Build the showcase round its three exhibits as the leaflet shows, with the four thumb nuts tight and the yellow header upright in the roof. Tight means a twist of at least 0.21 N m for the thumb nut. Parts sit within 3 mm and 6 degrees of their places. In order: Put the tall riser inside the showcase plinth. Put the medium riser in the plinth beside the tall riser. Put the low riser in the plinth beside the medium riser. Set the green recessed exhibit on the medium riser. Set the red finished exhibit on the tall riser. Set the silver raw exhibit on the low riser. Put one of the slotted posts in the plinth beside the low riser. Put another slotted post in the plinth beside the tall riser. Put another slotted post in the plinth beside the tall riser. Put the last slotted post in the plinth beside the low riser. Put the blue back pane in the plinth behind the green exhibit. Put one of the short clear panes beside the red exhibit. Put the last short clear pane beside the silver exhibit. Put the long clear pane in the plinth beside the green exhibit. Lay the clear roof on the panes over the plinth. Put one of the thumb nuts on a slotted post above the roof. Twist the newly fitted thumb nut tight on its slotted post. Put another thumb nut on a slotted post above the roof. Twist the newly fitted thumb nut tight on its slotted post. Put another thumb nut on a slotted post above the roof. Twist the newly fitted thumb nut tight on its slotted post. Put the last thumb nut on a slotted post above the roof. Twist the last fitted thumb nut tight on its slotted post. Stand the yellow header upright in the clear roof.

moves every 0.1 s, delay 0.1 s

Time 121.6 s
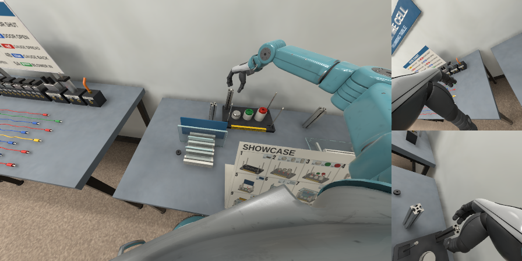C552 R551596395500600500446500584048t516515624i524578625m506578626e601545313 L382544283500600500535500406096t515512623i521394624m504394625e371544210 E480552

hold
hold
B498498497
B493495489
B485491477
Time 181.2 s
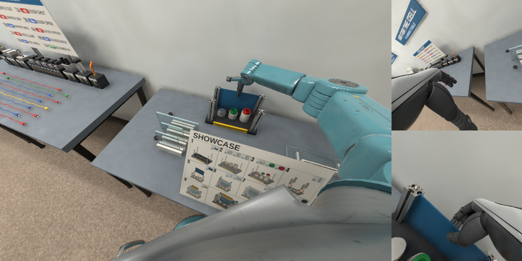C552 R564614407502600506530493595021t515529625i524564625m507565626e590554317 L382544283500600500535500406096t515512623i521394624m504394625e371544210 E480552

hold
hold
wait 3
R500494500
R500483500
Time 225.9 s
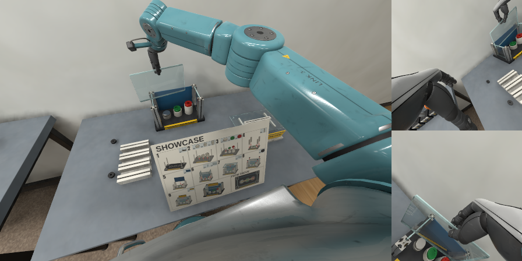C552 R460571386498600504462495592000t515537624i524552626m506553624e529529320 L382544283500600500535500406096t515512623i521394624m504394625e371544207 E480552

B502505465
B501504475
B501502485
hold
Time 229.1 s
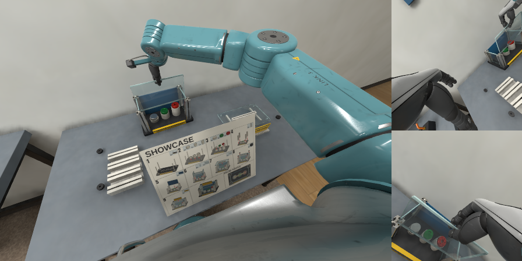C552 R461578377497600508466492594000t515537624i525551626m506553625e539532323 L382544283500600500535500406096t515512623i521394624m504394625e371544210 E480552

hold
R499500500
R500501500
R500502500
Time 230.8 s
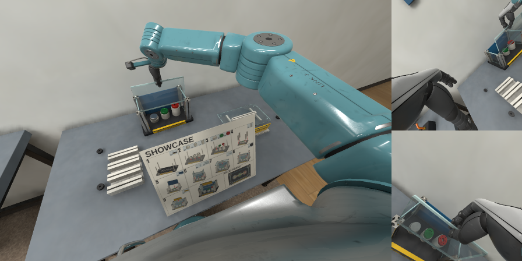C552 R461580378498600507469493595000t515537624i524551626m506553625e537533322 L382544283500600500535500406096t515512623i521394624m504394625e371544210 E480552

hold
hold
hold
R500507500
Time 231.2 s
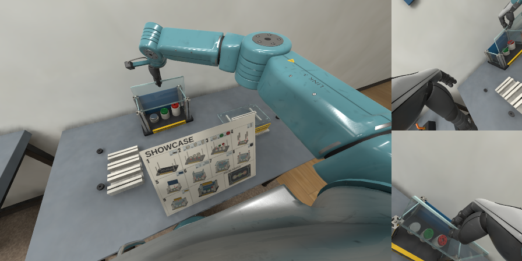C552 R461580378499600507469493595000t515537624i524551626m506553625e537533322 L382544283500600500535500406096t515512623i521394624m504394625e371544210 E480552

R500517500
R500527500e500510500
R500532500
R500535500
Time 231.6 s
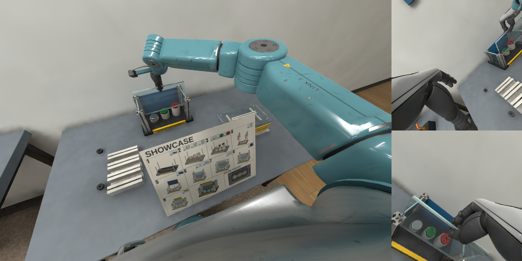C552 R461588378499600507469493595000t515537624i524551626m506553625e537535322 L382544283500600500535500406096t515512623i521394624m504394625e371544210 E480552

R500537500
R500537500
R500535500
R500528499
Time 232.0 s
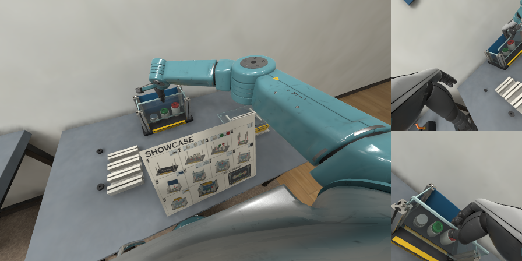C552 R461604378499600506470494595000t515537624i524551626m506553625e535544322 L382544283500600500535500406096t515512623i521394624m504394625e371544210 E480552

R500521500
R500514500
R500509500
R500506500t504517494e498500499
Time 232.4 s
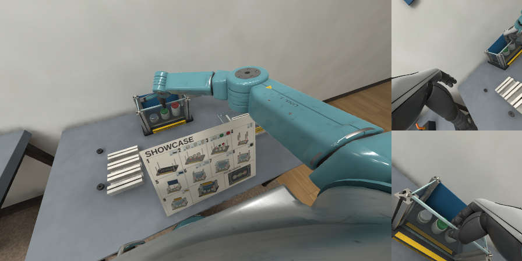C552 R461612378499600507469493595000t515537624i524551626m506553625e534550320 L382544283500600500534500406096t515512623i521394624m504394625e371544210 E480552

R500505500
R500503500
hold
hold
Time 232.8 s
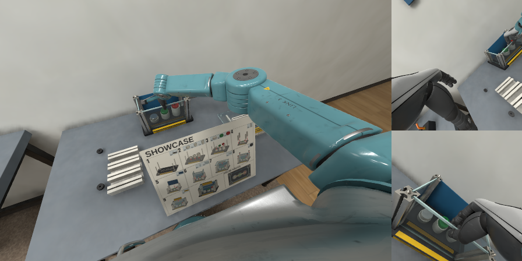C552 R461614378499600507469493595000t515537624i524551626m506553625e533550320 L382544283500600500535500406096t515512623i521394624m504394625e371544210 E480552

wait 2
R500500500t502509497i499495498m500497498
Rt500501500i500499500m500499500
Rt500499500i500501500m500501500
Rt500498500i500502500m500502500
Rt500498500i500503500m500502500
Rt501498500i500506501m500503500
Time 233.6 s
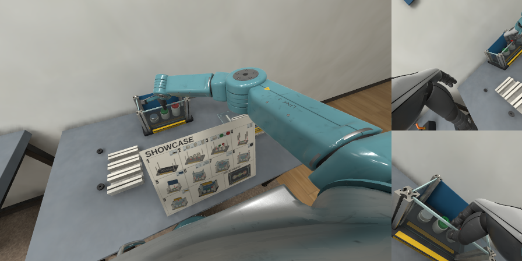C552 R461614378498600507469493595004t514534625i523550626m506555625e533550320 L382544283500600500535500406096t515512623i521394624m504394625e371544210 E480552

Rt501493499i502516499m500509500
Rt501486499i501522498m500514500
Rt500488500i500519498m500514501
Rt500494500i499511499
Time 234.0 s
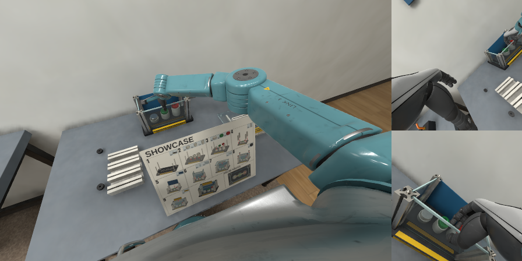C552 R461614378499600507469493595026t515524624i524566625m506566625e533550320 L382544283500600500535500406096t515512623i521394624m504394625e371544210 E480552

Ri500503501m500504500
hold
hold
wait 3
R500493500
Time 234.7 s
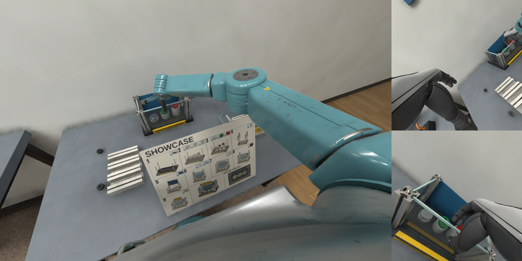C552 R461614378499600507469493595036t515521624i524573626m506572625e533550320 L382544283500600500535500406096t515512623i521394624m504394625e371544210 E480552

R500481500
R504468501
R510459502
R523462503e528476510
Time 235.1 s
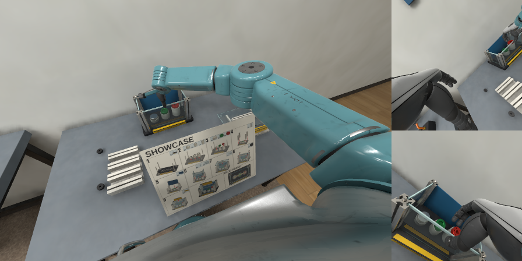C552 R462602378498600507469493595036t515521624i524573626m506572625e538544322 L382544283500600500534500406096t515512623i521394624m504394625e371544210 E480552

R540476504500499500500e543481511
R552494506499499499500
R556508506498499499500
R555515506498499500500
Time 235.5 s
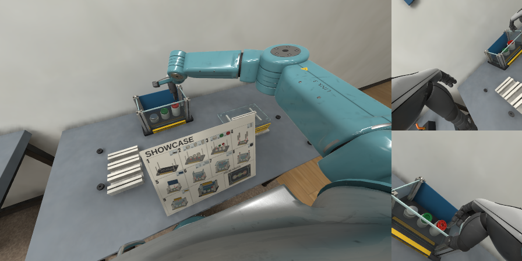C552 R478597380499600507469493595036t515521624i524573626m506572625e552539325 L382544283500600500534500406096t515512623i521394624m504394625e371544210 E480552

R555517506498499500500
R555517506e545503494
R555517506499499499500e542501492
R555516506499498499500e541503489
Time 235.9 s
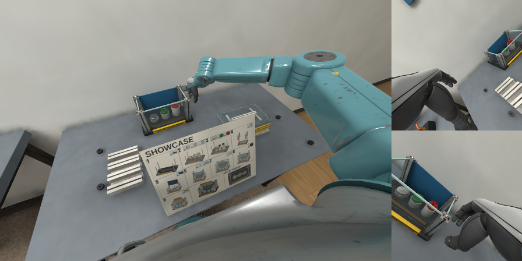C552 R502604382499600505467495594036t515521624i524573626m506572625e572542324 L382544283500600500534500406096t515512623i521394624m504394625e371544210 E480552

R555517506e539506487
R555517507498499500500e535504486
R555517506e532503486
R555516506499499500500e530502485
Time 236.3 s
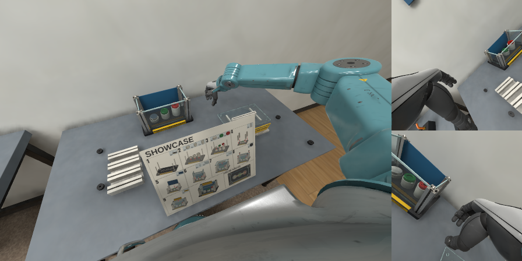C552 R528612386499600503465497594036t515521624i524573626m506572625e592543318 L382544283500600500535500406096t515512623i521394624m504394625e371544210 E480552

R554517506499499500500
R555517507499499500500
R555517506499499500500
R555517506499499499500
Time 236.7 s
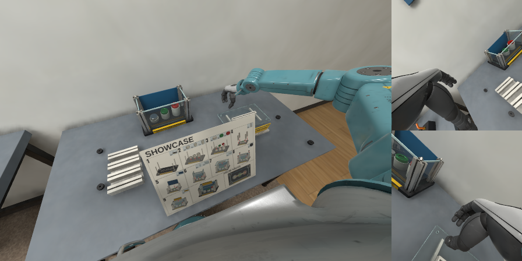C552 R548618388499600502464498593036t515521624i524573626m506572625e600545313 L382544283500600500534500406096t515512623i521394624m504394625e371544210 E480552

R554516506
R551518506499499500500
R546521506499499500500
R534524504
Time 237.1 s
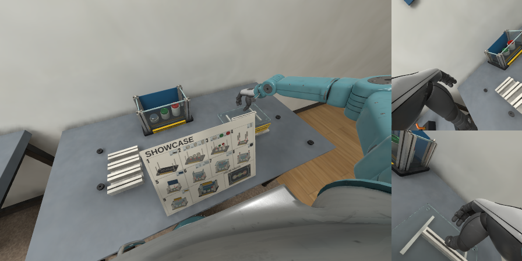C552 R572626391499600500462500593036t515521624i524573626m506572625e606548308 L382544283500600500535500406096t515512623i521394624m504394625e371544210 E480552

R519525502
R507519501
R502510500
hold
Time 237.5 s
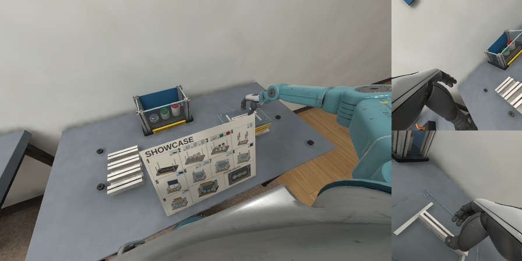C552 R577634391500600500462500593036t515521624i524573626m506572625e605552308 L382544283500600500535500406096t515512623i521394624m504394625e371544210 E480552

R500500500
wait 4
R499500501
Re498497503
hold
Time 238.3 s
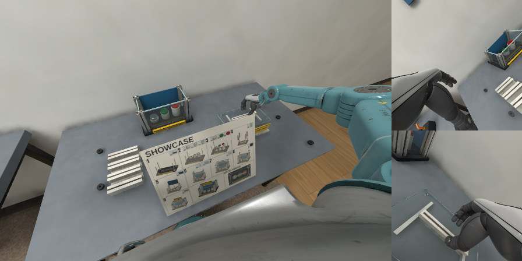C552 R577634391500600500462500593036t515521624i524573626m506572625e605553308 L382544283500600500534500406096t515512623i521394624m504394625e371544210 E480552

hold
hold
R500511500
R500521501
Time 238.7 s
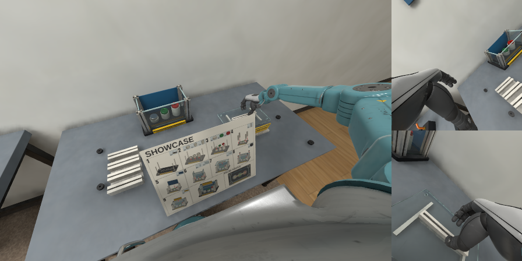C552 R577634391500600500462500593036t515521624i524573626m506572625e604552309 L382544283500600500535500406096t515512623i521394624m504394625e371544210 E480552

R500525501
R501520500
R501512499
R500504500
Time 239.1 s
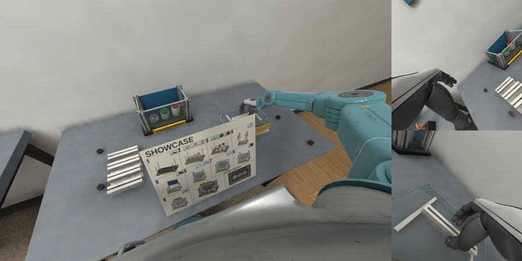C552 R577643391500600500462500593036t515521624i524573626m506572625e600559310 L382544283500600500535500406096t515512623i521394624m504394625e371544210 E480552

hold
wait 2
Rt500505500i500494500m500495500
hold
Ri500494500m500495500
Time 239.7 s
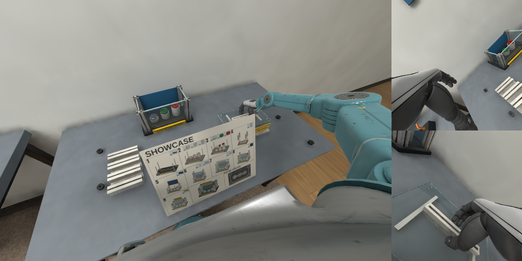C552 R577644391500600500462500593034t515522624i524571626m506571625e600559310 L382544283500600500535500406096t515512623i521394624m504394625e371544210 E480552

Rt500504500i500494500m500495500
Ri500494500m500495500
Rt500503500i500494500m500495500
Rt500503500i500494500m500495500
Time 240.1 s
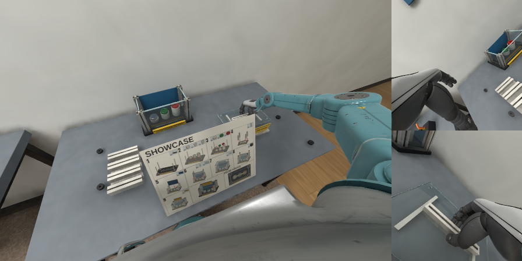C552 R577644391500600500462500593021t516528624i524563626m506564625e600559310 L382544283500600500535500406096t515512623i521394624m504394625e371544210 E480552

Rt500504500i499499499m500495500
Rm500495500
Rt500503499i499495499m500498499
Rt501512497i499491498m500495497
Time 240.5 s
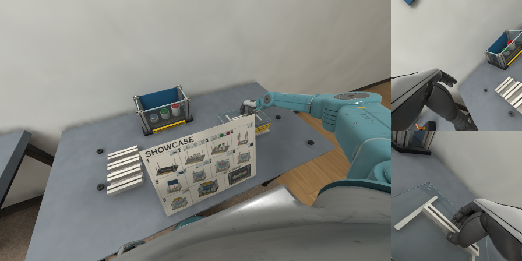C552 R577644392500600500462500593016t516530624i524561625m506560626e600559310 L382544283500600500535500406096t515512623i521394624m504394625e371544210 E480552

Rt502520493i498487496m499491495
Rt502523492i498488496m499490495
Ri498487496m499489496
Rm500489495
hold
Ri497487495
R500499500
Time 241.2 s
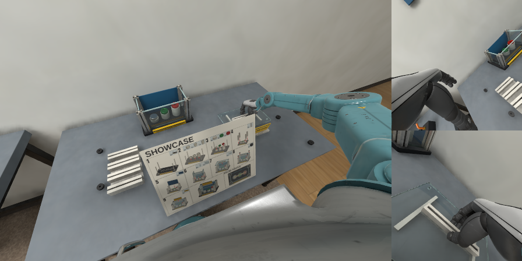C552 R577644392500600500462500593012t516531624i524558626m507558625e600559310 L382544283500600500535500406096t515512623i521394624m504394625e371544210 E480552

R500489500
R500476500
R499462502
R498453503
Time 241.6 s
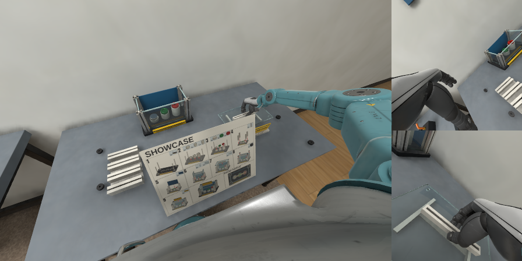C552 R577638391500600500462500593012t516531624i524558626m507558625e602556309 L382544283500600500535500406096t515512623i521394624m504394625e371544210 E480552

R498449505500503500500e512474497
R497449507500507500500e508475499
R497452508499512500500e504477500
R496455509500515500500e501481502
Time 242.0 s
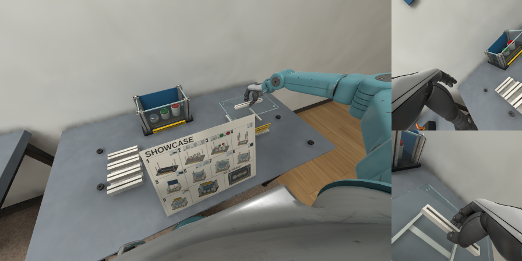C552 R576617394500600500469500595012t515531624i524558626m507558625e607545308 L382544283500600500535500406096t515512623i521394624m504394625e371544210 E480552

R496457510500517500500e498483503
R496459510500516501500e496484504
R496465509500512501500
R497474507500509500500t503523492m499491496
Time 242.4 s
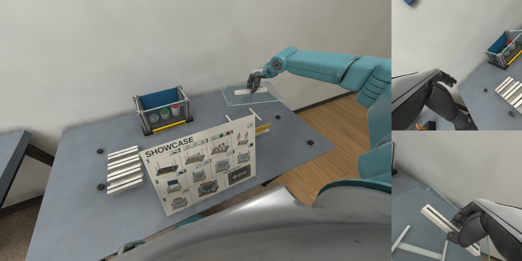C552 R574599398499600500493500600012t515531624i524558626m507558625e606537309 L382544283500600500535500406096t515512623i521394624m504394625e371544210 E480552

R498485504
hold
hold
hold
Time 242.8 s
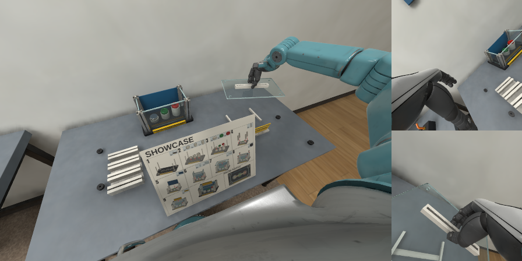C552 R574595399499600500497500600012t516531624i524558626m507559625e605536310 L382544283500600500535500406096t515512623i521394624m504394625e371544210 E480552

B500503504
B502514516
B504528532
B505541547
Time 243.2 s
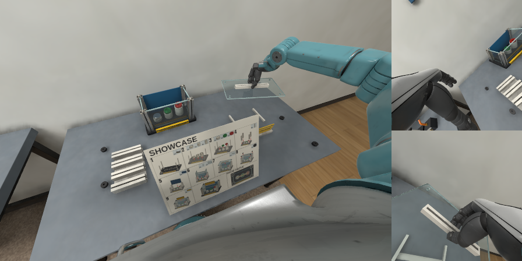C552 R574596399499600500497500600012t516531624i524558626m507559625e607536308 L382543283500600500535500406096t515512623i521394624m504394625e371544212 E480552

B506551558
R499497499 B506558564
B506559565
B505556563
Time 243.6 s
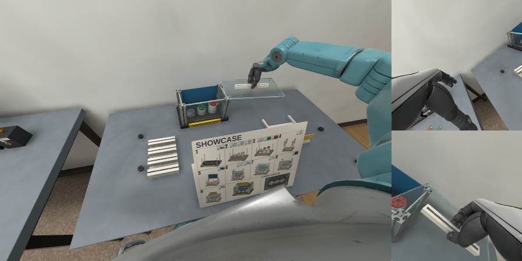C552 R574596399499600500497500600012t516531624i524558626m507559625e611536307 L382544283500600500535500406096t515512623i521394624m504394625e374544214 E480552

B505548556
B504538544
B503525529
B501511512
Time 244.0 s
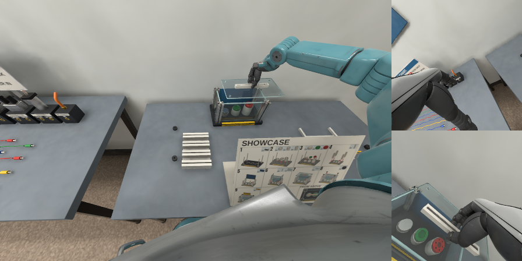C552 R574595399500600500497500600012t516531624i524558626m507559625e609536309 L382544283501600500534500406096t515512623i521394624m504394625e373544212 E480552

hold
hold
hold
hold
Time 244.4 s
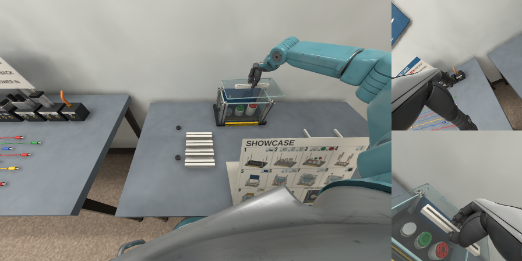C552 R574596399499600500497500600012t516531624i524558626m507559625e605536309 L382544283500600500534500406096t515512623i521394624m504394625e370544210 E480552

hold
hold
hold
hold
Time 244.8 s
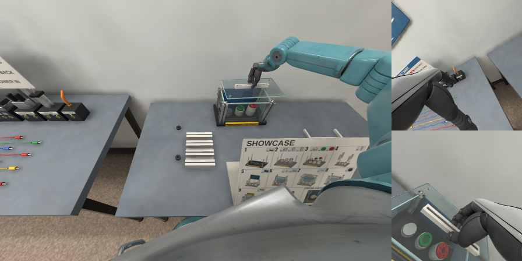C552 R574595399499600500497500600012t516531624i524558626m507559625e605536310 L382544283500600500534500406096t515512623i521394624m504394625e370544210 E480552

hold
hold
R496506500
R493513500
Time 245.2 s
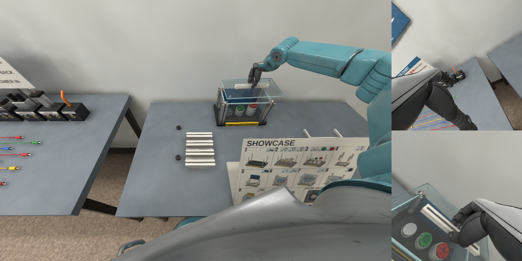C552 R574595399499600500497500600012t516531624i524558626m507559625e605536310 L382544283500600500534500406096t515512623i521394624m504394625e371544210 E480552

R491516501
R492513501500499500500
R495507500
Rt504523492i498486495
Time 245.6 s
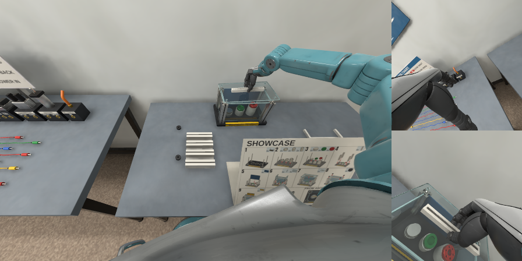C552 R571602400500600500496500600012t516531624i524558626m507559625e603538311 L382544283500600500535500406096t515512623i521394624m504394625e371544210 E480552

hold
R500499500
hold
hold
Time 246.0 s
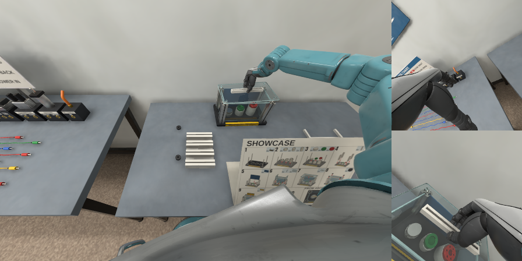C552 R571602400500600500496500600012t516531624i525558626m507559625e603538311 L382544283500600500535500406096t515512623i521394624m504394625e371544210 E480552

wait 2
R500500500501502501500
R500502500502504502500
R500504500
R500504500500502500500
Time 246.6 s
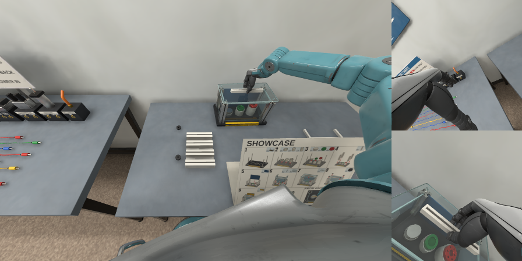C552 R570603400498600502499498600012t516531624i525558626m507559625e604538311 L382544283500600500535500406096t515512623i521394624m504394625e371544210 E480552

R500504500500501500500
R500505499
R500506499
R500505500
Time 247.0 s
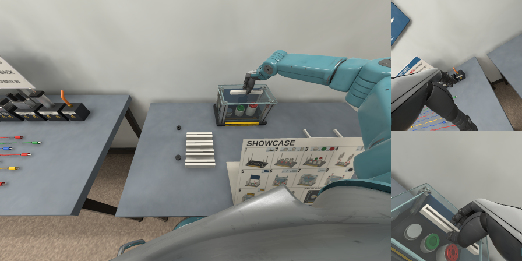C552 R571606400498600502500498600012t516531624i525557626m507559625e603540311 L382544283500600500535500406096t515512623i521394624m504394625e371544210 E480552

hold
R500500500
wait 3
Rt505523491i496486494m498491496
hold
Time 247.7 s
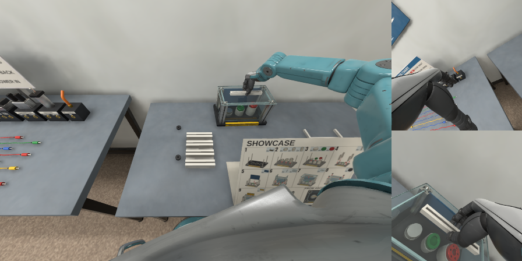C552 R571607400498600502500498600012t516531624i525558626m507559625e603540311 L382544283500600500535500406096t515512623i521394624m504394625e371544210 E480552

hold
R501499499
hold
hold
hold
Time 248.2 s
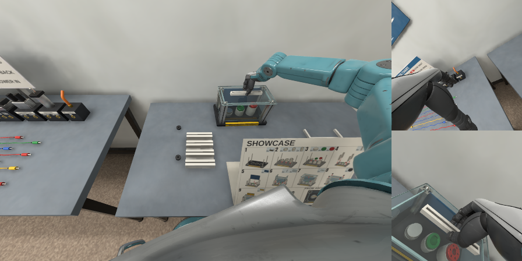C552 R571607400498600502500498600013t516530624i524558626m506559625e603540311 L382544283500600500535500406096t515512623i521394624m504394625e371544210 E480552

R500500500t502512496i498493497m500496498
Rt500499500i500499500m500499500
Ri500501500m500501500
Rt500499500i500502500m500502500
Rt501499500i500502500m500502500
Rt500498500i500503500m500503500
Rt500492500i500511500m500509500
Rt499488500i499515500m500514500
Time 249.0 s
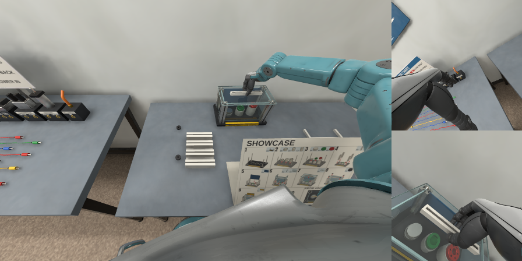C552 R571607400498600502500498600020t516527624i525561626m506562626e603540311 L382544283500600500535500406096t515512623i521394624m504394625e371544210 E480552

Ri499513500m500512500
Rt499495500i499507499
Rt500499500
hold
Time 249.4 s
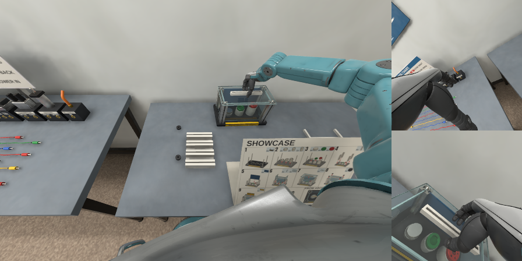C552 R571607400498600502500498600044t515517624i524576625m506576626e603540311 L382544283500600500535500406096t515512623i521394624m504394625e371544210 E480552

hold
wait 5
R500493500
R500482500
R495472496
